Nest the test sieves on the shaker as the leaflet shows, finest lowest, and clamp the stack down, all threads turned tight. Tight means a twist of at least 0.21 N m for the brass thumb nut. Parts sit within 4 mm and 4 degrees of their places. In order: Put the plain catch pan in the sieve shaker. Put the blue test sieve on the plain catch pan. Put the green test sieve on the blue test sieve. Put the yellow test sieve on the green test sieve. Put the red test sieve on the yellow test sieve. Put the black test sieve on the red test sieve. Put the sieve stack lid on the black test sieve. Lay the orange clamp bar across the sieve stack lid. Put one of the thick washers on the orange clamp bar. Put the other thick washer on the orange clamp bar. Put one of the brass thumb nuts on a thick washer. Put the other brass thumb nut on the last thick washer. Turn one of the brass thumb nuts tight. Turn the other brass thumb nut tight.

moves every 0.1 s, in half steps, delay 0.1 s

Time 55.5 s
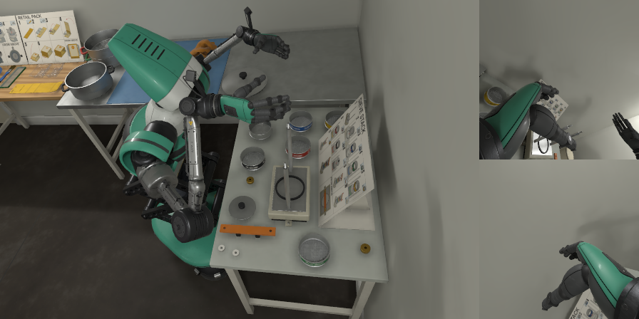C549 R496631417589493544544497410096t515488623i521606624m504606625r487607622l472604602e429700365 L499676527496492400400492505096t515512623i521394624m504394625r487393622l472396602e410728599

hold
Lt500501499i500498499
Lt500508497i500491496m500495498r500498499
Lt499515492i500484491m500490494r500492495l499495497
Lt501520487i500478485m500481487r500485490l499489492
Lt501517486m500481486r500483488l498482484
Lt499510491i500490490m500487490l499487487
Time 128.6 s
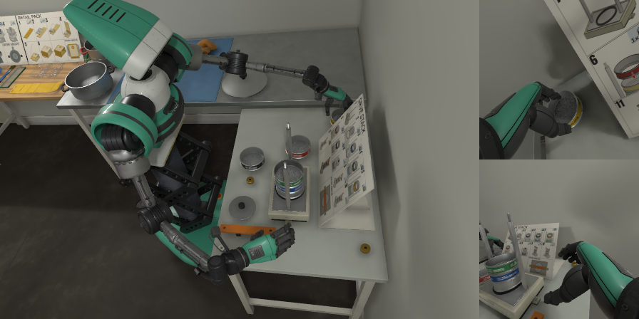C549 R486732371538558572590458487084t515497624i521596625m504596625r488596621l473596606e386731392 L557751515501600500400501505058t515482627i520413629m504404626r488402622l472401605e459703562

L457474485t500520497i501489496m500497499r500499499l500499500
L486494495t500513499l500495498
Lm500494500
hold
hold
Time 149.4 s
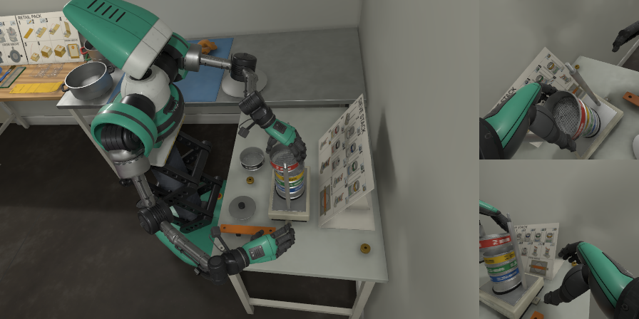C549 R486732370538558572590458487084t515497624i521596625m504596625r488596621l473596606e386731392 L501715429500600500412499547096t514513623i521393624m504394625r488399622l472399604e471687524

L508500500
hold
hold
L500500500
L500500500500498500500
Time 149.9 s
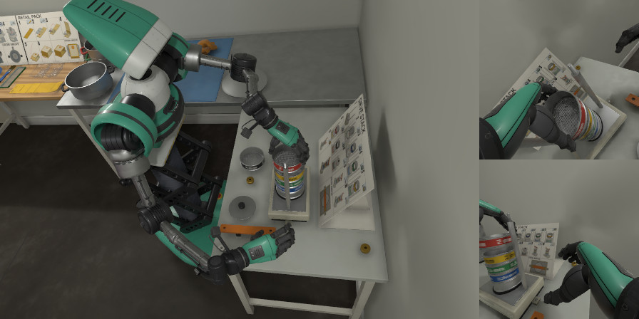C549 R486732371538558572590458487084t515497624i521596625m504596625r488596621l473596606e386731392 L502715429500600500412500547096t514513623i521393624m504394625r488399622l472399604e471687524

hold
Lt501475504i499517504m500507501r500502500
hold
L498500501
L500504500
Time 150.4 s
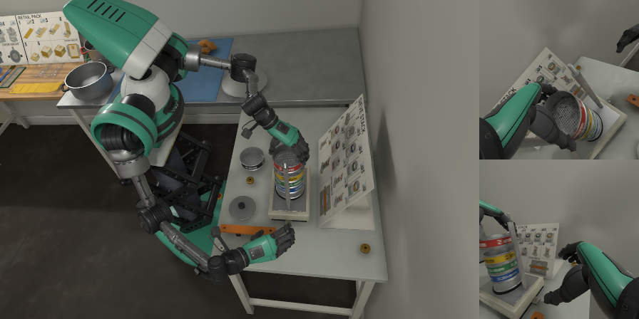C549 R486732371538558572590458487084t515497624i521596625m504596625r488596621l473596606e386731392 L502715429500600500411500546096t515513623i521393624m504394625r487399622l472399604e471687523

L500508500
L500510500
L500510500
L501510502
L501510502
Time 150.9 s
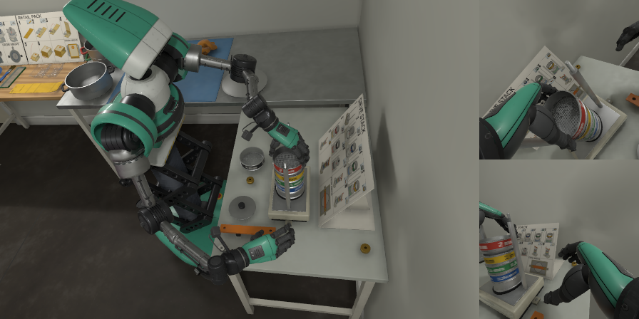C549 R486732371538558572590458487084t515497624i521596625m504596625r488596621l473596606e386731392 L502718429500600500411500546096t515513623i521393624m504394625r487399622l472399604e470688524

L498510501
L498508499
L498508499
L498508499
L498508499
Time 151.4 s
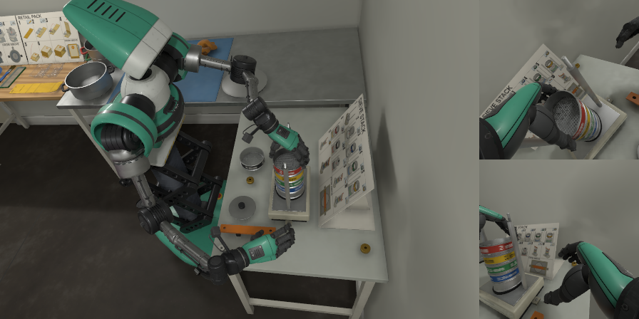C549 R486732371538558572590458487084t515497624i521596625m504596625r488596621l473596606e386731392 L502720429500600500411500546096t515513623i521393624m504394625r487398622l472399604e470689524

L500506500
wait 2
Lt500488503i499509503m500504501r500501500l500499500
L500504500t500499500i500500501m500500501r500499500
L498502501t500501500i500499499m500499500
Lt500501500i500499499m500498499r500498500l500499499
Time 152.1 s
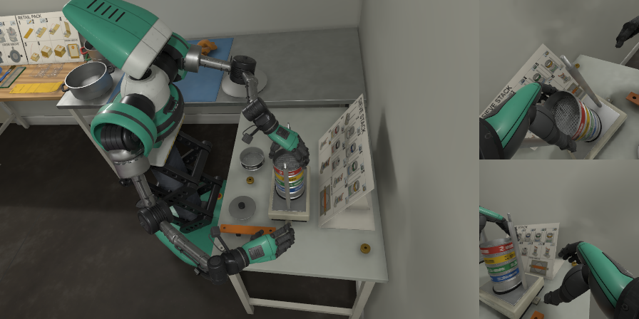C549 R486732371538558572590458487084t515497624i521596625m504596625r488596621l473596606e386731392 L502720429500600500411500546096t515515622i521391623m504393625r487398622l472399604e470689524

L500498500t500501500i500499499m500498499r500498500l500498499
L500494500t500501500i500498499m500497499r500497500
L500478500t500507496i500492494m500493495r500490496l500491494
L501462502t500512493i500487492m500489493r500487493l500488491
L505444511500502500500t499508495i500490494m500492495r500488493
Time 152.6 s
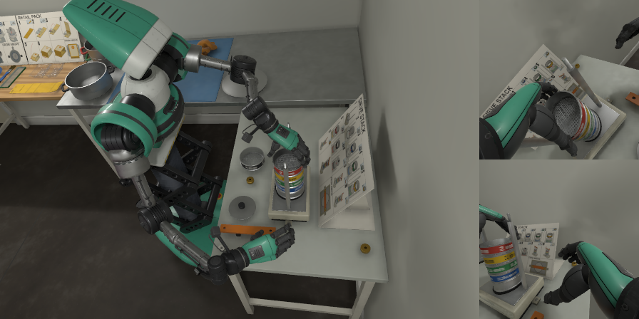C549 R486732371538558572590458487084t515497624i521596625m504596625r488596621l473596606e386731392 L502717429500600500411500546096t515523618i521384617m504386620r487388618l473392599e470688523

L513438525t499503498i500497498
L527440555500506500500t500499499i500502501e512472544
L535452582500508500500i500503502
L530474604500512500500t501499500
L515500610500516500500
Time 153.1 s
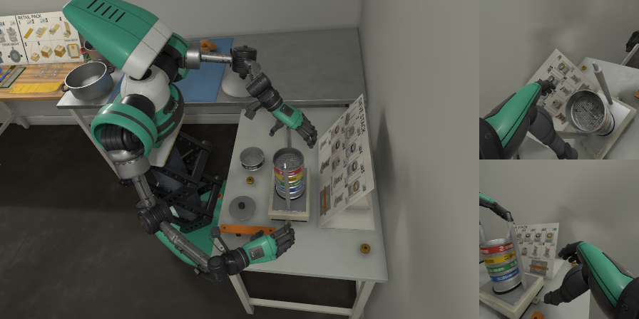C549 R486732370538558572590458487084t515497624i521596625m504596625r488596621l473596606e386731392 L508704443500600500414501551096t515525616i521382617m504382618r487381614l472386595e472684536

L493532605500518500500
L476556594502518499500
L465570586502518501500e460530604
L464574582501520502500e453524602
L464576582501522502500e444518600
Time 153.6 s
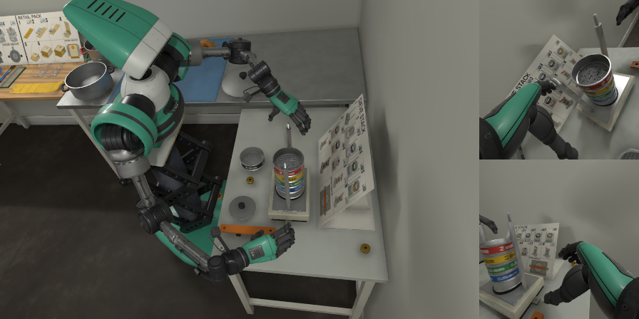C549 R486732371538558572590458487084t515497624i521596625m504596625r488596621l473596606e386731392 L503717467501600500423501564096t515524616i521382617m504382618r487381614l472386595e464691563

L464576582501526502500
L465574584501530502500
L467574586501534502500
L472572586500540500500
L474570588500544500500
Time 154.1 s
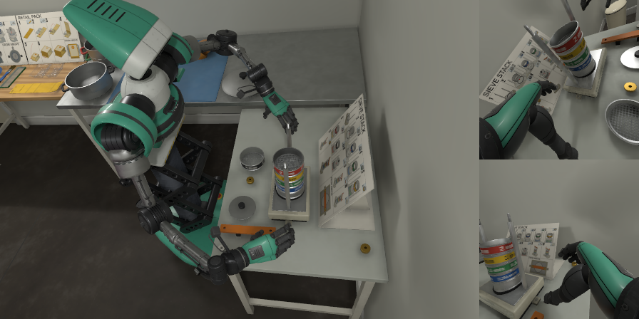C549 R486732371538558572590458487084t515497624i521596625m504596625r488596621l473596606e386731392 L495736488500600500444500583096t515524616i521382617m504382618r487381614l472386595e448691586

L475570590500546500500
L477570589502548501500
L477568585502548501500
L482560578500542500500
L487544558500532500500
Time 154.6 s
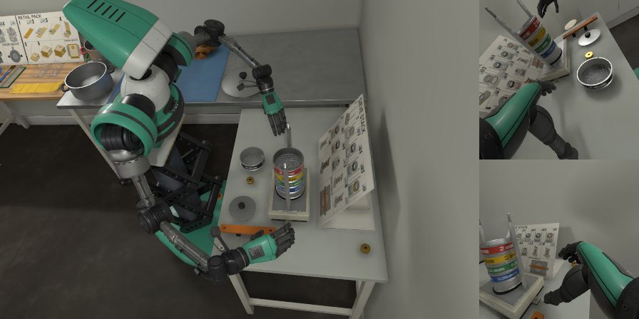C549 R486732371538558572590458487084t515497624i521596625m504596625r488596621l473596606e386731392 L489753510500600500481500598096t515524616i521382617m504382618r487381614l472386595e436685597

L491528536500520500500
L494512516
L497504505500504500500
hold
hold
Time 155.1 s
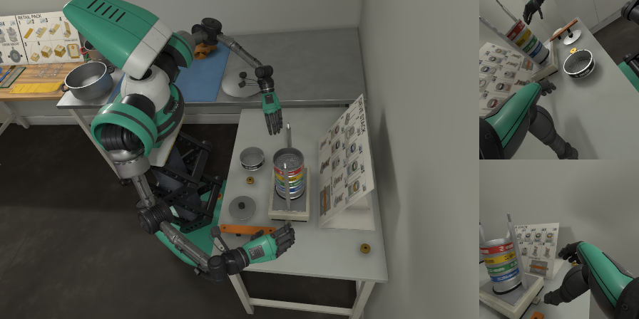C549 R486732371538558572590458487084t515497624i521596625m504596625r488596621l473596606e386731392 L488757515500600500490500600096t515524616i521382617m504382618r487381614l472386595e434685598

hold
B499498500
L500498500 B497490501
B495480502
L497496497502500499500 B492469503
B490461503
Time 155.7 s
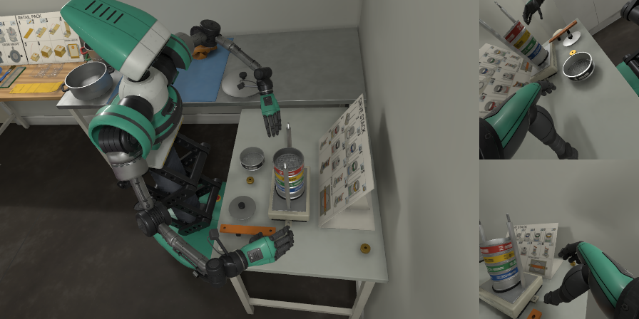C549 R484732365537558572590458488084t515497624i521596625m504596625r488596621l473596606e383731386 L485757509500600500490500599096t515524616i521382617m504382618r487381614l472386595e431685592

B488454504
B487450505
B486449505
B487451505
B488455504
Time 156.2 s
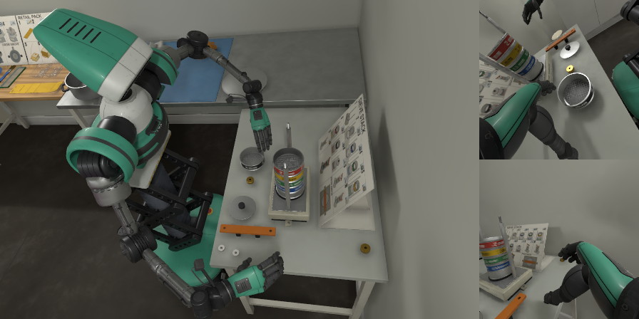C549 R474732344536558573590458489084t515497624i521596625m504596625r488596621l473596606e374731364 L473756488500600500488500599096t515524616i521382617m504382618r487381614l472386595e418685570

B490461504
B492470503
B495481502
B497491501
hold
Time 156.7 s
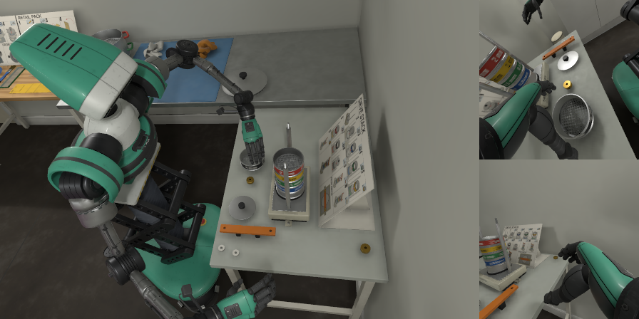C549 R469732332536558573590458490084t515497624i521596625m504596625r488596621l473596606e368731351 L466756477500600501487499599096t515524616i521382617m504382618r487381614l472386595e410685559

hold
hold
hold
hold
L500500500
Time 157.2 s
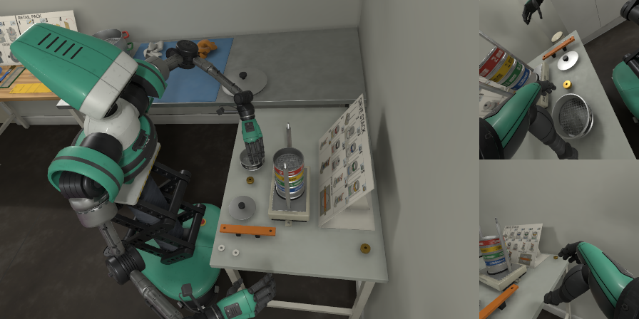C549 R469732333536558573590458490084t515497624i521596625m504596625r488596621l473596606e368731351 L466756477500600500487500599096t515524616i521382617m504382618r487381614l472386595e410685558

hold
hold
hold
R499500502500502502500 L500502498
R495496515497506513500 L495512495
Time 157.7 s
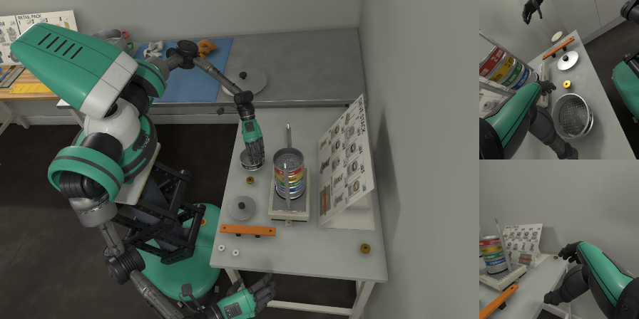C549 R469732333536558573590458489084t515497624i521596625m504596625r488596621l473596606e368731352 L467757477500600500487500599096t515524616i521382617m504382618r487381614l472386595e410685558

R490492535496514526500 L492524494
R486484563493522539500 L493534496
R483480584491528547500 L496538499t500498501i500503502m500503502r500502502l499503502
R483478599488532552500e467500498 L498534500t500495503i500505504m500506504r500505503l499504503
R482482603490536552500e489500498 L500528500t500495503i500505504r500505503
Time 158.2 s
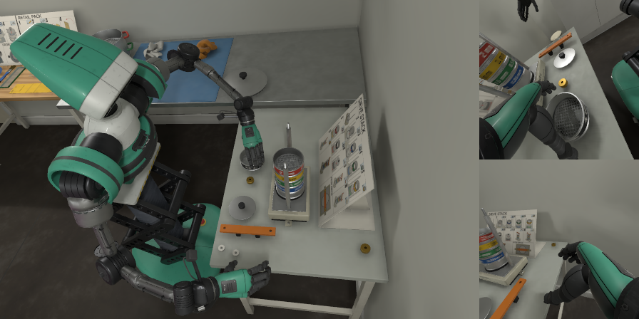C549 R465729349526573563596489473084t515497624i521596625m504596625r488596621l473596606e358732352 L465764476500600500487500599096t515523617i521384619m504384620r487383616l472391599e411688557

R479494610492542543500e495508515 L500516500t500496502i500504502r500504503
R476510615495546530500 L500506500
R474528615498550511500 Lt500498500i500503501m500502500r500501501
R471544612499552494500 Lt500502499i500499500m501500500
R471554610498552484500e409518602 Lt500499500i500501500m500501500
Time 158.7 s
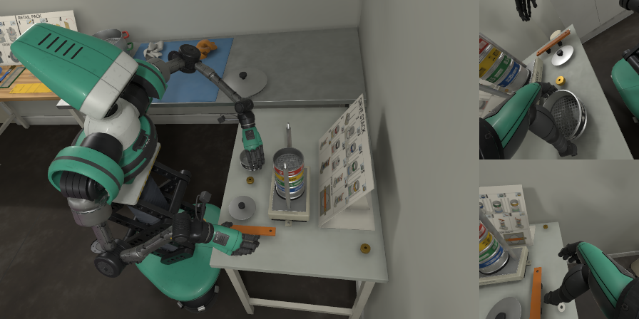C549 R460734376534580549577506437084t515497624i521596625m504596625r488597621l473596606e351737365 L465767476500600500487500599096t515518619i521389621m504388622r487387619l472393601e411689557

R470558608497552478500e408502580 Lt500500501i500499500m500499500
R472562607497552478500e424494561 Lt500499501
R472564607499550478500e451494553
R474560607499550478500e483500547
R474558605497548478500e514508540
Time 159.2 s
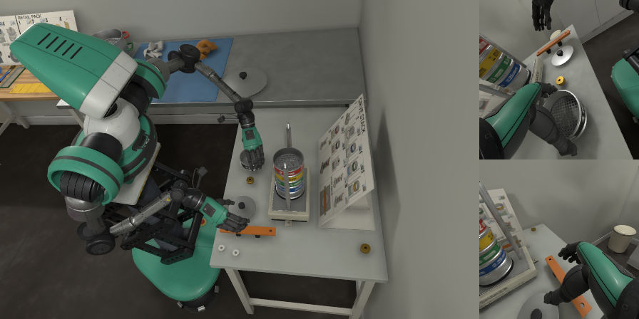C549 R455749402565572525542493410084t515497624i521596625m504596625r488597621l473596606e336737382 L465767476500600500487500599096t515518620i521388621m504388622r487387618l472393601e411689557

R478548590497542480500e536512530
R484538572498534482500e545512526
R491526547499524488500e537508524
R494516528499514494500
R497508513500506498500
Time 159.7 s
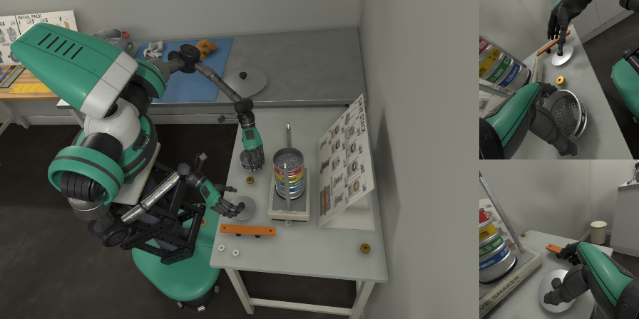C549 R452757418578563504516487402084t515497624i521596625m504596625r488597621l473596606e344739389 L465767476500600500487500599096t515518620i521388621m504388622r487387618l472393601e411689557

R497504505500502500500
hold
R500500500
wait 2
Lt500494503i500509504m500506503r500507503l500506504
Lt500489504i500514504m500512503r500512503
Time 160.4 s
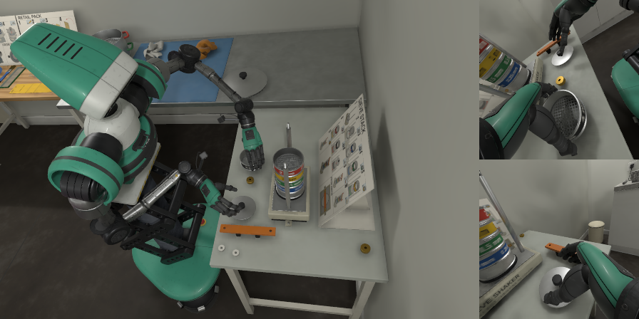C549 R452757419578563503515486402084t515497624i521596625m504596625r488597621l473596606e344739390 L465767476500600500487500599096t515517620i521389622m504389623r487388619l472395601e411689557

Lt500488504i500509503m500512503r500512503
Lt500501499i500501500m500511501r500507501l500504502
Lt500488503i500505502m500497500r500501500l500499500
Lt501477505i499510503m500498500r500499500
Lt501468506i499514504m500501500
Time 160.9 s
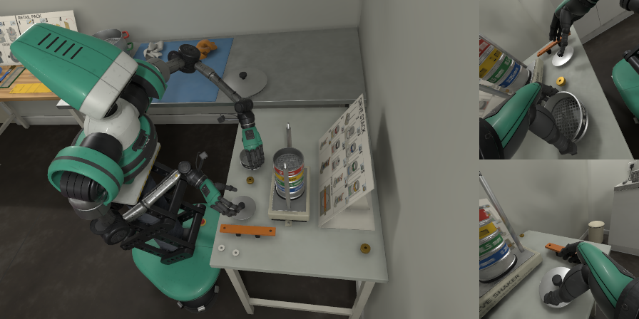C549 R452757419578563503515487402084t515497624i521596625m504596625r488597621l473596606e344739390 L465766476500600500487500599096t515514622i521393624m504395625r487399622l473400605e411689557

Lt501471505m500505500
Li499517505m500507501r500501500
L500502498t501474504
hold
Lm501506501r500504501
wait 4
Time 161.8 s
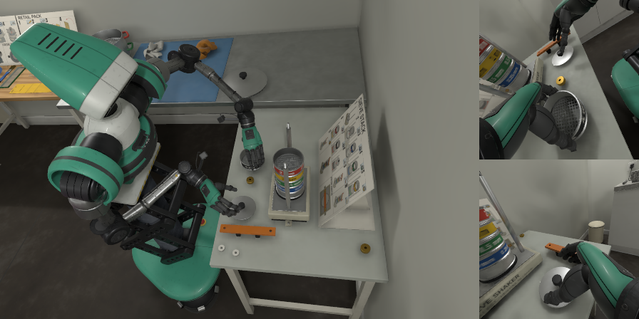C549 R452757419578563503515486402084t515497624i521596625m504596625r488597621l473596606e344739390 L465766476500600500487500599096t515513622i521392623m504395625r487399622l472399604e411689557

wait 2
Ri500501500m500499500
Rt500498500i499503500m499486498r500493500l500499500
Rt500494500i497507500m500460482r500467492l502481504
Rt500492499i495508499m501454464r502447469l505453493
Rt501493499m502465454r502455452l506446466
Rr502477458l503466449
Rr501495478l501492461
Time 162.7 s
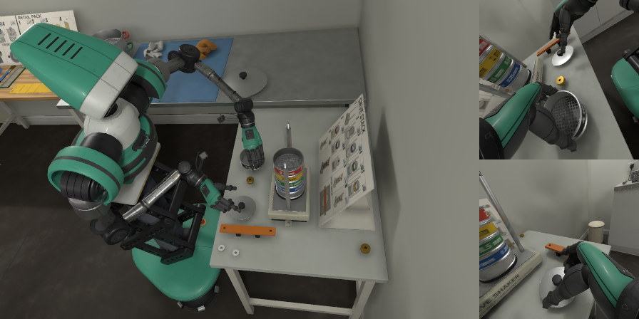C549 R452757419578563503515486402071t515489623i516605624m505545583r489541583l479539588e344739390 L465766476500600500487500599096t515513622i521392623m504395625r487399622l472399604e411689557

Rt500499500i500501500m501499495l500501485
Rr500500498l500501496
Rr500500498l501500498
Rt500511501i500495501r500501496l500501498 L500502498
Rt499512501i499490501 L500498498t500473504i499518505r501503500
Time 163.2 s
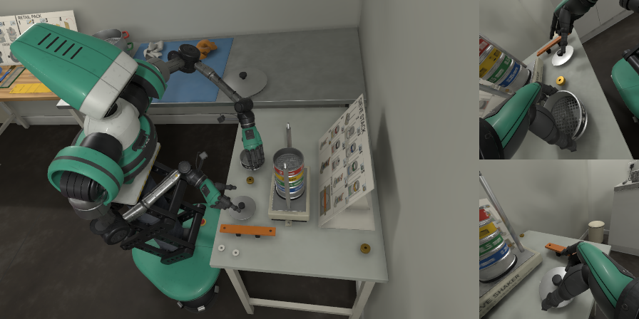C549 R452757419578563503515486402068t515490624i516603625m507543574r490540568l479539560e344739390 L465766476500600500487500599096t515513622i521392623m504395625r487399622l472399604e411689557

Rt499512501i499488501 L500492498
Rt500511500r500500499 L500484498
Rt500513500i500491499 L501466498500498498500
Rt500512500i500490500 L501444496
Rt500510500i500490500 L503422487500492500500
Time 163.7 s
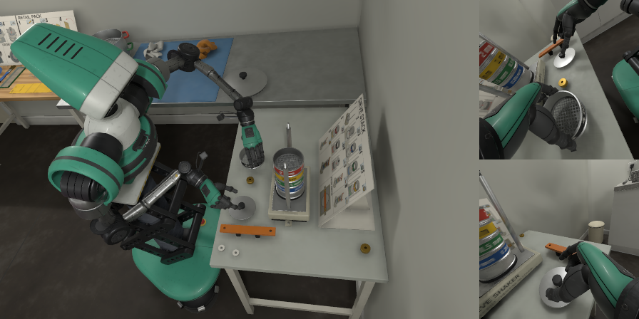C549 R452757419578563503515486402039t515510624i515585625m507543574r490540566l478539560e344739390 L466760476501600500486500599096t515513622i522392623m504395625r487399622l472399604e410687558

Rt500504500i500495500 L508410473499482502500
Rt500502500i500496500 L515402459499472502500
L520398448500464500500
Rt501509499i501489499m500500498r500500498l500500498 L521396442500460500500
Rt500499500i500498500m499500500r500500499l501500500 L520396438498458500500
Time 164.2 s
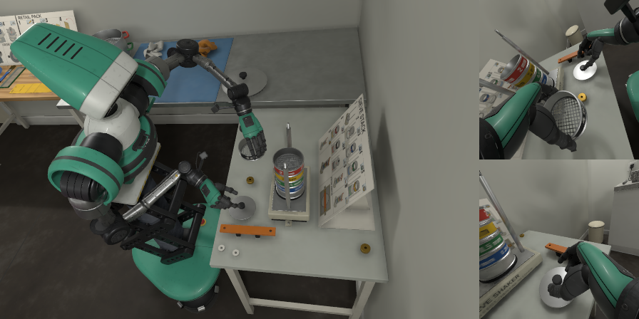C549 R452757419578563503515486402029t515516624i515576626m507543574r490540566l478539559e344739390 L469736466500600500463500593096t515513622i522392623m504395625r487399622l472399604e414684557

Rt501500500i500501500m500500501r500500501 L520396440498458500500e550502467
Rt500497500m500500501r500500501 L520396440498458500500e560498459
L524396437500458500500
L530402435500456500500
L543416432500456500500
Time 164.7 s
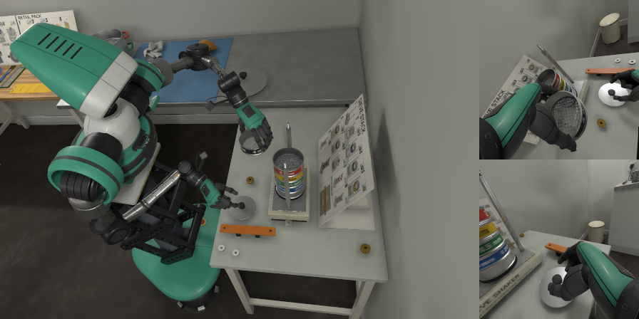C549 R452757419578563503515486402029t515516624i515577626m506543574r490540566l479539560e344739390 L475711450500600500432500573096t515513622i522392623m504395625r487399622l472399604e430684545

L560438432498454500500
L572466433498456500500
L582490439500458500500
L582508447500464500500
L574518458500472498500
